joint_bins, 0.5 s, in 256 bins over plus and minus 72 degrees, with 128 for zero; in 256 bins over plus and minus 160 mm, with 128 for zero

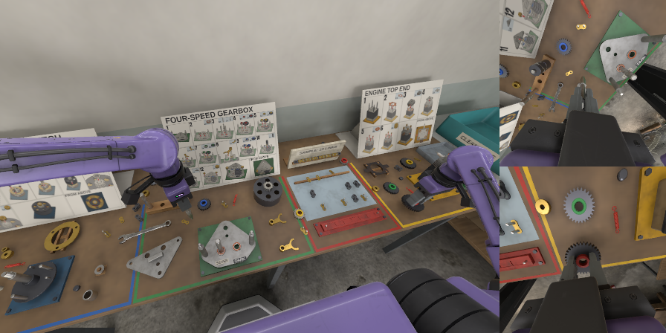R joints 148 118 48 86 -72 -124 18, 313 -678 60, 0 0 -100, -1 -100 0, 25. L joints 137 27 50 115 -34 -76 15, 424 94 178, 0 1 -100, -94 -34 -1, 9. Torso joints 721. Base. Camera 127 -20 634, 64 -16 -75, -24 -97 0

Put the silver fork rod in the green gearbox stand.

128 128 128 128 128 128 128 0 122 102 135 128 123 145 145 0 128 128 128 128
